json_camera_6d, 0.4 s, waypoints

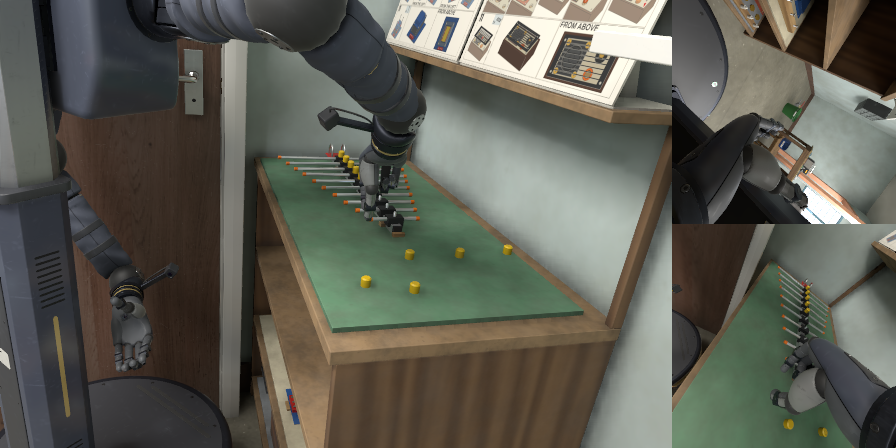R 54 -29 943, -9 92 38, -7 -39 92, 17, tips 15 24 125, 15 70 125, 6 44 74, -10 40 66, -22 39 59. L -383 196 994, 11 -10 -99, -40 -92 5, 96, tips 15 12 123, 21 -106 124, 4 -106 125, -13 -107 122, -28 -104 102. Base. Camera 1217, 9 -92 -38
{"right": {"position": [0.054, -0.029, 0.943], "rotation": [-0.994, -0.054, -0.094, -0.066, -0.390, 0.919], "gripper": 0.017, "thumb": [0.015, 0.024, 0.125], "index": [0.015, 0.070, 0.125], "middle": [0.006, 0.044, 0.074], "ring": [-0.010, 0.040, 0.066], "little": [-0.022, 0.039, 0.059]}, "left": {"position": [-0.383, 0.196, 0.994], "rotation": [0.910, -0.389, 0.141, -0.399, -0.916, 0.047], "gripper": 0.096, "thumb": [0.015, 0.012, 0.123], "index": [0.021, -0.106, 0.124], "middle": [0.004, -0.106, 0.125], "ring": [-0.013, -0.107, 0.122], "little": [-0.028, -0.104, 0.102]}, "base": [0.000, 0.000, 0.000]}

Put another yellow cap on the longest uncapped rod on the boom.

{"right": {"position": [0.052, 0.030, 0.828], "rotation": [-0.920, 0.073, -0.385, -0.381, -0.393, 0.837], "gripper": 0.017, "thumb": [0.015, 0.024, 0.125], "index": [0.016, 0.069, 0.125], "middle": [0.006, 0.044, 0.074], "ring": [-0.010, 0.040, 0.066], "little": [-0.021, 0.039, 0.059]}, "left": {"position": [-0.383, 0.196, 0.994], "rotation": [0.910, -0.389, 0.141, -0.398, -0.916, 0.047], "gripper": 0.096, "thumb": [0.015, 0.012, 0.123], "index": [0.021, -0.106, 0.124], "middle": [0.004, -0.106, 0.125], "ring": [-0.013, -0.107, 0.122], "little": [-0.028, -0.104, 0.102]}, "base": [0.000, 0.000, 0.001]}
